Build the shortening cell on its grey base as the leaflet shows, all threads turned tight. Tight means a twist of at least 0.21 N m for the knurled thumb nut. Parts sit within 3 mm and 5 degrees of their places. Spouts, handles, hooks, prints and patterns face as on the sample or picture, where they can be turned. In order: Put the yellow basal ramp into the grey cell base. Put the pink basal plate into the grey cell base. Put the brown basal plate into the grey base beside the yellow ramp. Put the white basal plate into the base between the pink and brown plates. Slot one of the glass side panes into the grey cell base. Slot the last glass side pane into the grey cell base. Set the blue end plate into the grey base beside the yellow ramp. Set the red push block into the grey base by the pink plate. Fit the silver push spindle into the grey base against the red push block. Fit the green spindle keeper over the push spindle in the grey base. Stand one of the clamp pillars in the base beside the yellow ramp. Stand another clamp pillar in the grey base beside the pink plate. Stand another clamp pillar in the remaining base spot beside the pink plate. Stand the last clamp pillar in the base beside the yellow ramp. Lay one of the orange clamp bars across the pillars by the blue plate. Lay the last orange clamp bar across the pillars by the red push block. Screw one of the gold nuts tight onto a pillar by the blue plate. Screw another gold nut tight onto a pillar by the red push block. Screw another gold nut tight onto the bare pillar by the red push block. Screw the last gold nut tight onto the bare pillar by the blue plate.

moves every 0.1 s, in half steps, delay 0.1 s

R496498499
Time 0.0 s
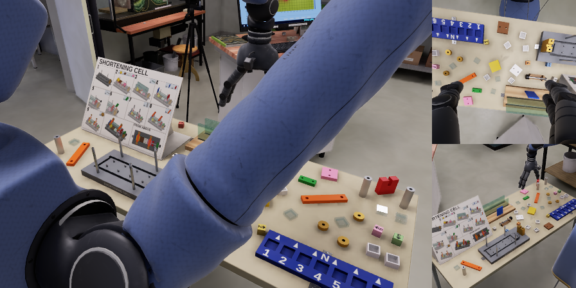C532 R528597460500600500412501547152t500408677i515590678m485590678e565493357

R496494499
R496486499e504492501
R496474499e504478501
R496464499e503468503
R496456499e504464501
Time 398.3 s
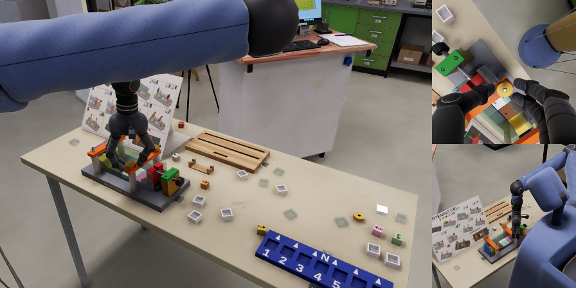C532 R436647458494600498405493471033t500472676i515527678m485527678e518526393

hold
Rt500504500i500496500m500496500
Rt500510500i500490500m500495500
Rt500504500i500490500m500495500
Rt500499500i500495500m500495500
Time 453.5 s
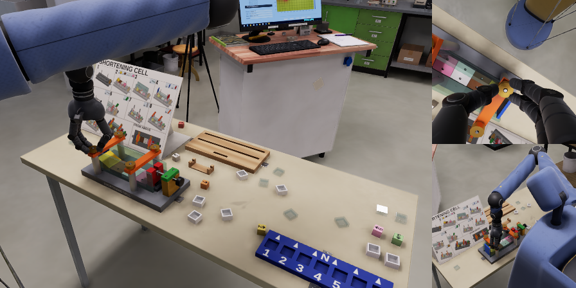C532 R400647480498600500401498513017t500480676i515519677m485520677e496526443

R494496498502592501500e507506492
R494496500500590500500e503498499
R494496500500582500500e495468502
R494496500500574500500t500524489i500484494e492466504
R496496501500548500500
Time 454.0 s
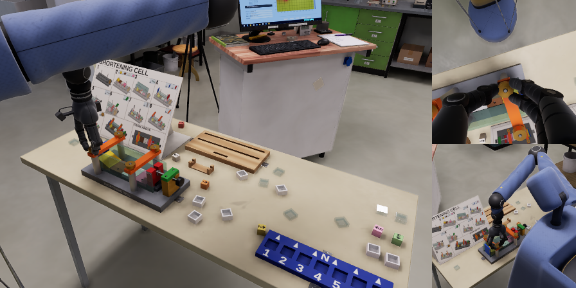C532 R400647479499600503444497583017t500480676i515519677m485520677e495524444

hold
R497496501502504501500
hold
hold
R497496501500502500500
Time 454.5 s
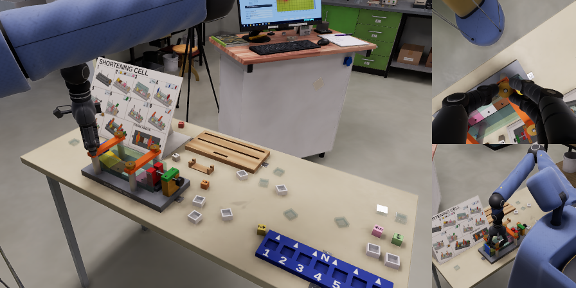C532 R399647479500600503462497593017t500480676i515518677m485520677e494522445

R497496501500504500500
hold
hold
R497498501504500501500t500518492i500488496m500486495
R498498499508500503500t500506498i500496499m500495499
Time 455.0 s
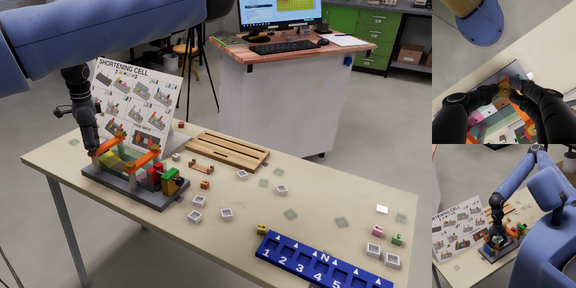C532 R399647479499600503464497593017t500480676i515518677m485520677e494522445

R498498499508498503500t500499500i500501500m500501500
R497500501504492501500t500498500i500502500m500502500
R497498501500472500500t500497500i500503500m500503500e508498488
R497496501500452500500t500496500i500504500m500504500
R499494502500432500500t500495500i500506500m500505500
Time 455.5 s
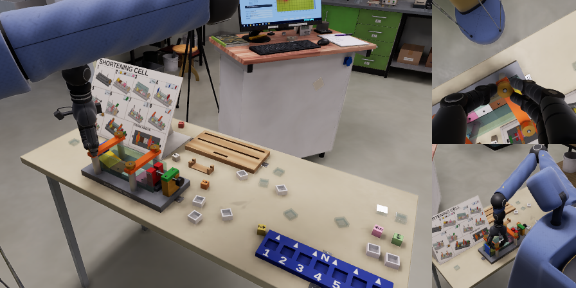C532 R399647479497600506450493586024t500476676i515522678m485523678e496523442

R500494500500418500500t500496500m500503500e513498479
R498496499500412500500i500503500
R497496501500412500500e505496491
R497498503500412500500
R497500503500414500500e497494501
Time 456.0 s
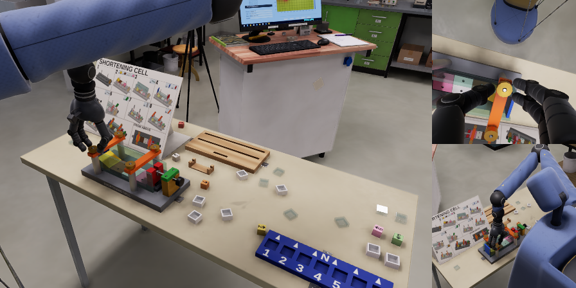C532 R400646480493600502403493525033t500471676i515527678m485527678e498521440

R497502501500424500500
R497500501500436500500
R496500501500462500500
hold
hold
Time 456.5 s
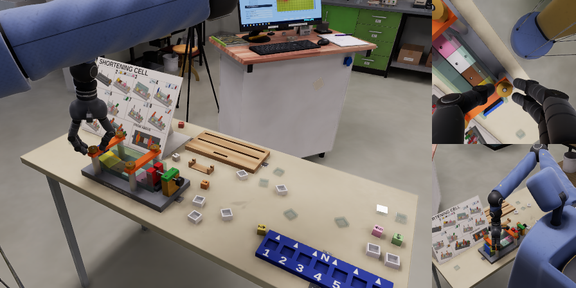C532 R400647480493600497405493470033t500471676i515527678m485527678e496520441

R498498499
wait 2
Rt500508500i500492500m500492500
Rt500502500i500498500m500498500
Rt500510497i500492498m500492498
Rt500499500i500500501m500495500
